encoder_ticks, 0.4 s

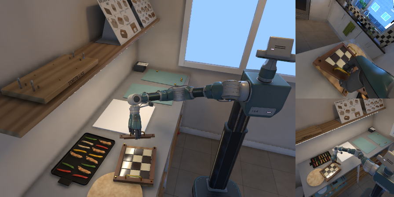R joints -50 48 75 72 95 -83 -70, 155 -679 123, 0 0 -100, 98 20 0, 18, tips 15 29 124, 23 62 126, 6 63 125, -10 42 56, -22 41 51. Torso joints 797. Base. Camera 1121 -557 1009, -84 -6 -53, -9 100 3
1484,2591,2897,2869,3127,1103,1253,18,15,29,124,23,62,126,6,63,125,-10,42,56,-22,41,51,797,0,0,2048

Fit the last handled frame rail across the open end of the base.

1485,2591,2897,2869,3127,1103,1252,4,17,52,116,22,49,121,5,52,120,-10,42,56,-21,41,52,797,8,6,2067
